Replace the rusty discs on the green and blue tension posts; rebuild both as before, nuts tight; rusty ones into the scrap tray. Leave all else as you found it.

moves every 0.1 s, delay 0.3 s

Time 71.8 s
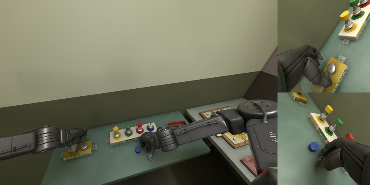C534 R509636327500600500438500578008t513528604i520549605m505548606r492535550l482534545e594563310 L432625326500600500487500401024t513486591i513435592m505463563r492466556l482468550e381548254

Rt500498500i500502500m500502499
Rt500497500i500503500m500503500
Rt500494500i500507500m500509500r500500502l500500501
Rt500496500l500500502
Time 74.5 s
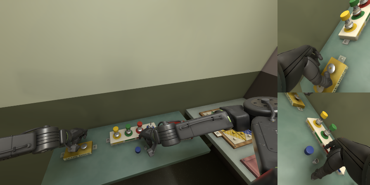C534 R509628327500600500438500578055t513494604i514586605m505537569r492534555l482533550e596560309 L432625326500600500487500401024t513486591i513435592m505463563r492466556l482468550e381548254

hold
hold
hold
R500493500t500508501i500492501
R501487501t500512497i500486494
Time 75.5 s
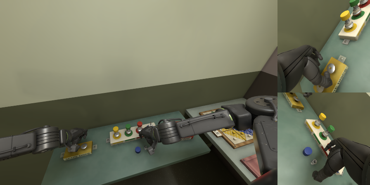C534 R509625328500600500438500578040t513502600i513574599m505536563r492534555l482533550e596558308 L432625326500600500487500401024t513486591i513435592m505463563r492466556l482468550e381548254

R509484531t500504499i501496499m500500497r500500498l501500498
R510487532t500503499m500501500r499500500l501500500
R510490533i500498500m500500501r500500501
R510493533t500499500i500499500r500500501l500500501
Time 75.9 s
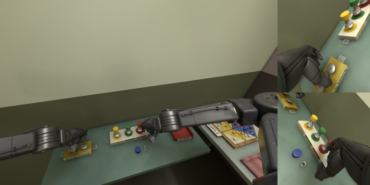C534 R511619335500600500438500578023t513514591i513563592m505537562r492534555l482533550e598554307 L432625326500600500487500401024t513486591i513435592m505463563r492466556l482468550e381548254

R510497531t500501499i500497499m500500499r500500499l500500499
R509503526t500499500i500499500m500500501r499500500l499500500
R507510520t500502500i500498500m500500499r500500499l500500499
R504521512i500502501m500500501r500500501l500500501
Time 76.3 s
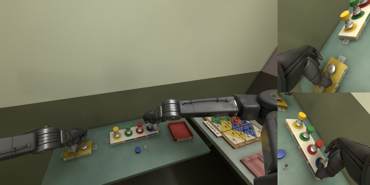C534 R514616346500600499438501578020t513516590i514561591m505537562r492534556l482533550e599552306 L432625326500600500487500401024t513486591i513435592m505463563r492466556l482468550e381549254

R502529506
R501531501e494511505
R501526500
R500517499
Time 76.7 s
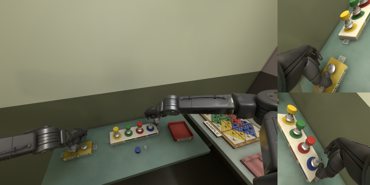C534 R517619354500600499438501578018t513517590i514559591m505537562r492534555l482533549e598553307 L432625326500600500487500401024t513486591i513435592m505463563r492466556l482468550e381549254

hold
hold
hold
hold
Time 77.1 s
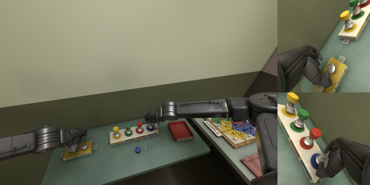C534 R517627354500600500438501578018t513518590i514561592m505537563r492534556l482533550e596556308 L432625326500600500487500401024t513486591i513435592m505463563r492466556l482468550e381548254

Rt501502500i500497500
Rt501505500i500495500
Ri500495500
Ri501495500
Rt500498500i501495500
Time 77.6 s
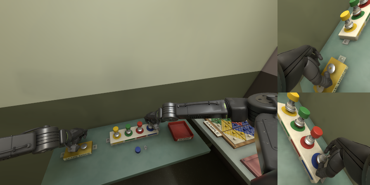C534 R517628354500600500438500578016t514519590i514560592m505537563r492534556l482533550e596556309 L432625326500600500487500401024t513486591i513435592m505463563r492466556l482468550e381548254

Rt500497500i501495500
Rt500499500i500499500
Rt500503499i500498498m500500498r500500499l501500499
Rt500503499m500500497r500500497l501500498
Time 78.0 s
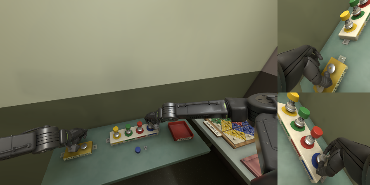C534 R517628354500600500438500578012t514521591i515554592m505537563r492534556l482533550e596556309 L432625326500600500487500401024t513486591i513435592m505463563r492466556l482468550e381548254

Rt500503499i500498499
R500497499m500500497l500500498
R500491499r500501498
R500484499t500501500i500497499m500500498l500501498
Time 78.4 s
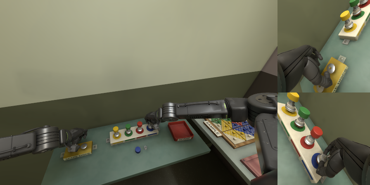C534 R517628354500600500438500578010t514522590i515553591m505537560r492534554l482533549e596556309 L432625326500600500487500401024t513486591i513435592m505463563r492466556l482468550e381548254

R500479499
R500477499
R500475499
R501476497
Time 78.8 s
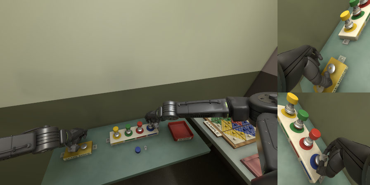C534 R517625354500600500438500578010t514523590i515553591m505537558r492535552l482533547e596555308 L432625326500600500487500401024t513486591i513435592m505463563r492466556l482468550e381548254

R501483488
R502493477
R503510464e510504492
R504526456
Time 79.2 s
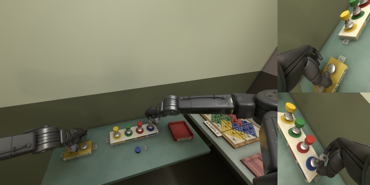C534 R517617354500600500438500578010t514523591i515553591m505537558r492535551l482534546e598552307 L432625326500600500487500401024t513486591i513435592m505463563r492466556l482468550e381548254

R504538453
R504542455
R503542463
R503538473
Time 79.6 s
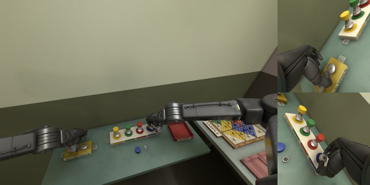C534 R518622343500600500438500578010t514523591i515553591m505537558r492535551l482534546e601554304 L432625326500600500487500401024t513486591i513435592m505463563r492466556l482468550e381549254

R502530483
R501522491
R500513496
hold
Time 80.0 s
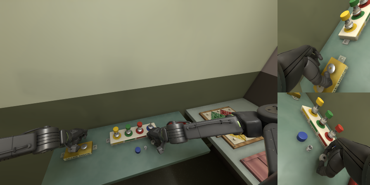C534 R519636332500600500438500578010t514523591i515553591m505537558r492535551l482534546e603562303 L432625326500600500487500401024t513486591i513435592m505463563r492466556l482468550e381549254

R500502499
hold
hold
Ri501498499
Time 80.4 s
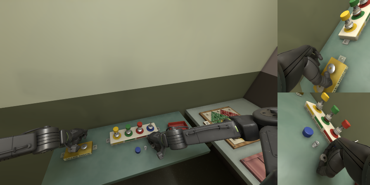C534 R519640330500600500438500578010t514523591i515553591m505537558r492535551l482534546e602565303 L432625326500600500487500401024t513486591i513435592m505463563r492466556l482468550e381549254

Ri500499500
Rt500499500i500501500
Rt500498500
Rt500497500i500502500
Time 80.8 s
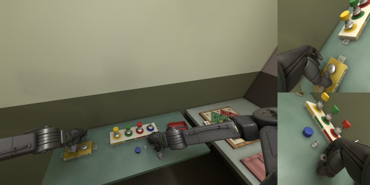C534 R519640330500600500438500578010t514523591i515553591m505537558r492535551l482534546e602565303 L432625326500600500487500401024t513486591i513435592m505463563r492466556l482468550e381549254

Rt500497500i500502500
Rt499495500i499506500m500500501r500500501l500500501
Rt499498500m500500503r500500502
Rt500499500i499504500m500500504l500500501
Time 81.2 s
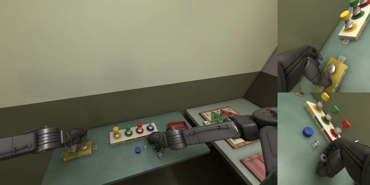C534 R519640330500600500438500578013t514520591i515555592m505537558r492535551l482534546e602565303 L432625326500600500487500401024t513486591i513435592m505463563r492466556l482468550e381549254

Rr500500502l500500501
R500498499t500498500i500503500m500500502l500500501
R500491499t500497500i500505500l500500501
R500481500i500504500r500500501l500500501e501489500
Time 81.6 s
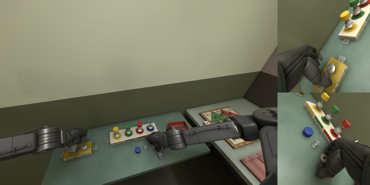C534 R519640330500600500438500578019t514517591i514560592m505537561r492535553l482534547e602565303 L432625326500600500487500401024t513486591i513435592m505463563r492466556l482468550e381549254

R500471506i500501500
R499464514r500499501
R498462524
R497461533
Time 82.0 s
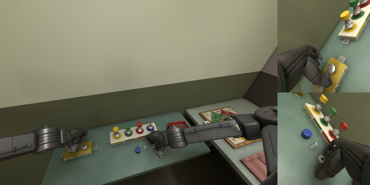C534 R519636331500600500438500578024t514515591i514565592m505537562r492535555l482534549e602563303 L432625326500600500487500401024t513486591i513435592m505463563r492466556l482468550e381548254

R496463540l501499501
R496467544e488480510
R496479542
R496492536
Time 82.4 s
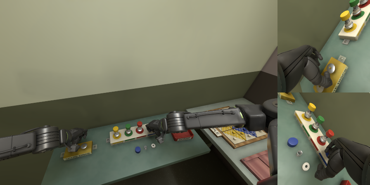C534 R518624339500600500438500578023t514514591i514564592m505537562r492534555l482534549e603557303 L432625326500600500487500401024t513486591i513435592m505463563r492466556l482468550e381548254

R498512524
R499527513
R500533504
R501530500
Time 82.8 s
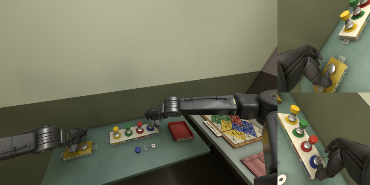C534 R517618352500600499438501578023t514514591i514564592m505537562r492534556l482533550e599552306 L432625326500600500487500401024t513486591i513435592m505463563r492466556l482468550e381548254

R500520499
hold
hold
hold
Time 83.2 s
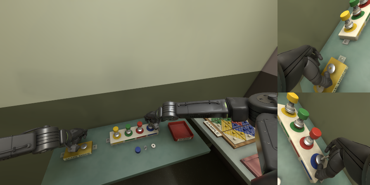C534 R517628354500600499438501578023t514514591i514564592m505537562r492534556l482533550e596556308 L432625326500600500487500401024t513486591i513435592m505463563r492466556l482468550e381548254

hold
Rt500503500i500497500
Rt500505500i500495500
Ri500495500
Ri500495500
Rt500501500i501495500
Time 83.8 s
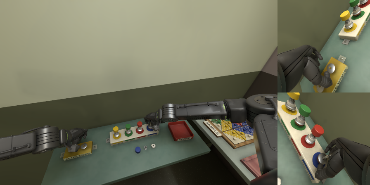C534 R517630355500600500438500578023t514515591i514563592m505537562r492534556l482533550e596557309 L432625326500600500487500401024t513486591i513435592m505463563r492466556l482468550e381548254

Rt500497500i501495500
Rt500499500i500499500
Rt500503499i500498499m500500499r500500499l500500499
Rt500505499i500497498m500500497r500500497l500500498
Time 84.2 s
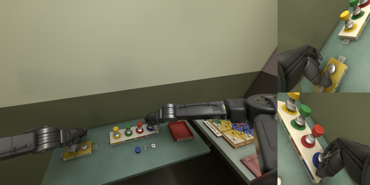C534 R517630355500600500438500578016t514519591i514557592m505537562r492534556l482533550e596557309 L432625326500600500487500401024t513486591i513435592m505463563r492466556l482468550e381548254

Ri501496498
R501497499m500500497l500500498
R501491499t501503499i501495499m500500497r500500498l501500498
R500483499t500503499r500500498e501491499
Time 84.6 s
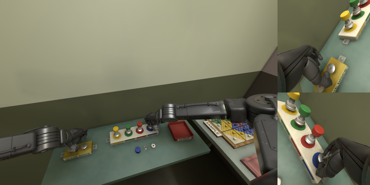C534 R517630355500600500438500578014t514519590i514555591m505537561r492533554l482533549e596557309 L432625326500600500487500401024t513486591i513435592m505463563r492466556l482468550e381548254

R500477499m500500497r500500498l500500498e502488498
R500473499r500501498e502486498
R500472499l500501499
R501472497
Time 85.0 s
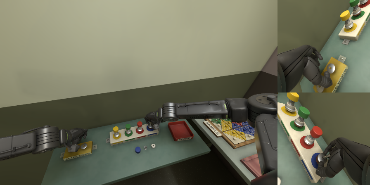C534 R517627354500600500438500578013t514520591i515556592m505537557r492533552l483533546e596556308 L432625326500600500487500401024t513486591i513435592m505463563r492466556l482468550e381548254

R506479489m500501499r500501499l500501499
R513490479
R520507467
R525523459
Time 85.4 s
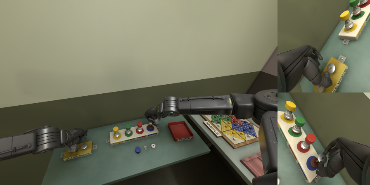C534 R517619354500600500438500578013t514520591i515556592m505537555r492534550l482534545e598552307 L432625326500600500487500401024t513486591i513435592m505463563r492466556l482468550e381548254

R526536458
R524543460
R518544468
R513541477e506513493
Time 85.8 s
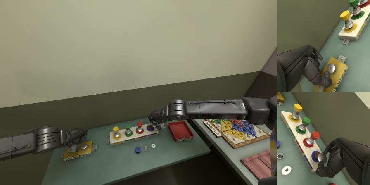C534 R522619346500600500438500578014t514520591i515556592m505538554r492535549l482534544e605554301 L432625326500600500487500401024t513486591i513435592m505463563r492466556l482468550e381549254

R507533486
R504524493
R501514497
hold
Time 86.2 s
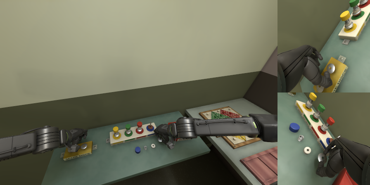C534 R529633335500600500438500578014t514520591i515556592m505538554r492535549l482534544e610560295 L431625326500600500487500401024t513486591i513435592m505463563r492466556l482468550e380549254

hold
hold
R500500499
hold
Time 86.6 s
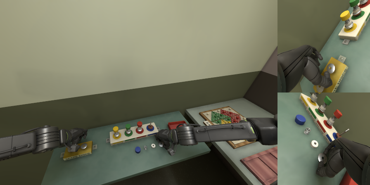C534 R530639333500600500438500578014t514520591i515556592m505538554r492535549l482534544e609562296 L432625326500600500487500401024t513486591i513435592m505463563r492466556l482468550e381548254

Rt500501499i500497499
Rt501500500i500499500
Rt500499500i500501500
Rt499498500i500502500
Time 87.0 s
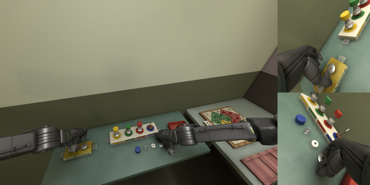C534 R530639333500600500438500578014t514520591i515556592m505538554r492535549l482534544e609562296 L432625326500600500487500401024t513486591i513435592m505463563r492466556l482468550e381548254

Rt499497500i500503500
Rt500497500i500503500
Rt500495500i499509500m500499503r500500502l500500501
Rt500497499i499509499m500500505r500499504
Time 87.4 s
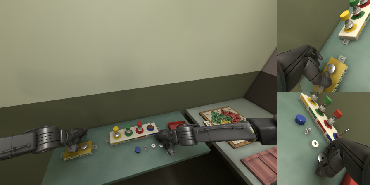C534 R530640333500600500438500578015t514519591i515557592m505538554r492535549l482534544e609562296 L432625326500600500487500401024t513486591i513435592m505463563r492466556l482468550e381548254

Ri498508499m500500505l500499504
Ri499503500m500500504r500499504
R500495499i500499500m500499503r500500502l500499503
R500486499i500497500r500500502
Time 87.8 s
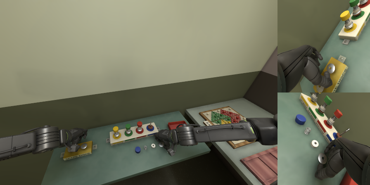C534 R530640333500600500438500578023t514514591i514564592m505537557r492535551l482534545e609562296 L432625326500600500487500401024t513486591i513435592m505463563r492466556l482468550e381548254

R499475502l501500502
R496464505m500500501
R491457513
R486455522
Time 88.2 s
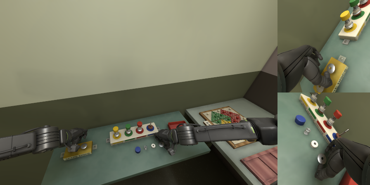C534 R530638333500600500438500578024t514514590i513566591m505536561r492534555l482533549e610561295 L432625326500600500487500401024t513486591i513435592m505463563r492466556l482468550e381548254

R480458531e483479520
R475463538
R474475540
R475491538
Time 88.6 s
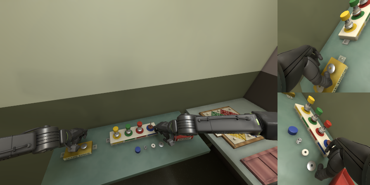C534 R528626337500600500438500578024t514514590i513565591m505536562r492534555l483533550e610557295 L431625326500600500487500401024t513486591i513435592m505463563r492466556l482468550e380548254

R481509529
R489527517
R495536507
R499537501e492516507
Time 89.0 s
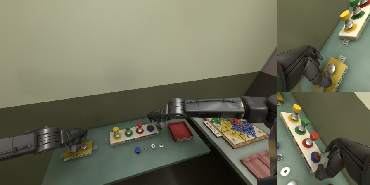C534 R520618350501600499438501578024t514514590i513565591m505536562r492534555l483533550e601552304 L432626326500600500487500401024t513486591i513435592m505463563r492466556l482468550e381549254

R500528499e494510505
R500516499
R500507499
hold
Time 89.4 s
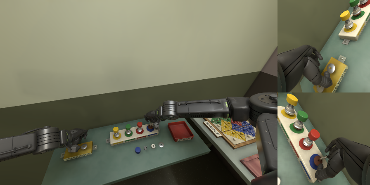C534 R517627354500600499438501578024t514514590i513565591m505536562r492534555l483533550e596556308 L432626326500600500487500401024t513486591i513435592m505463563r492466556l482468550e381549254

hold
hold
L501504499
L501509500
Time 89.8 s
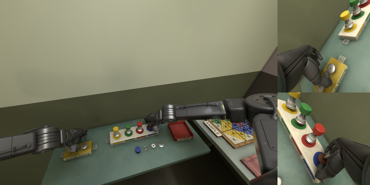C534 R517631354500600500438500578024t514514590i513565591m505536562r492534555l483533550e595557309 L432625326500600500487500401024t513486591i513435592m505463563r492466556l482468550e381548254

L501514500
L501517500
L500516499
L500514499
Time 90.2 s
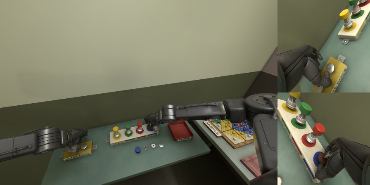C534 R517631354500600500438500578024t514514590i513565591m505536562r492534555l483533550e595557309 L432627326500600500487500401024t513486591i513435592m505463563r492466556l482468550e381549254

L500509499
hold
hold
Rt500502500i500497500 Lt500498500i500503500
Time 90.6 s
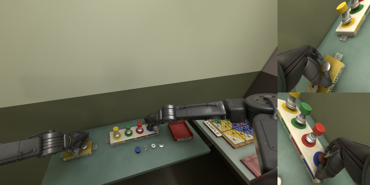C534 R517631354500600500438500578024t514514590i513565591m505536562r492534555l483533550e595557309 L432632326500600500487500401024t513486591i513435592m505463563r492466556l482468550e381553256

Rt500504500i500495500 Lt501495500i501505500
Li501505500
Rt500503500i500495500 Li501505500
Ri500495500 Li500505500
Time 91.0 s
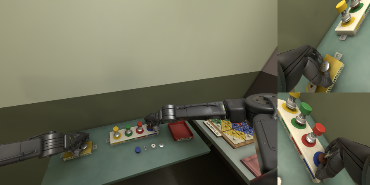C534 R517631354500600500438500578022t514515590i514563591m505536562r492534555l483533550e595557309 L432633326500600500487500401022t513485591i513437592m505463563r492466556l482468550e381553256

Rt500502500i500495500 Lt499504500i500505500
Ri500499500 L500500499t500502500i500501500
Ri500499499m500500499l500500499 Lt500497499i500502499m500500499r500500499l500499499
Rt501503499i501497498m500500497r500500497l500500498 Lt501494498i501503498m500500497r500500497l501500498
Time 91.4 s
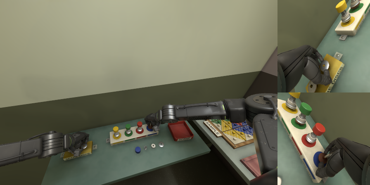C534 R517631354500600500438500578015t514519590i514557591m505536562r492534555l483533550e595557309 L432633326500600500487500401016t514481591i514443592m505463563r492466556l482468550e381553256

Li501504498l501500498
Rt501503499i501495499m500500497l500500498 Lt500496499i501505498m500500497r500500497l501500498
Rt500503499m500500497r500500498l500500498 Lm500500497l501500498
Rr500500498 Lr500500498l500500498
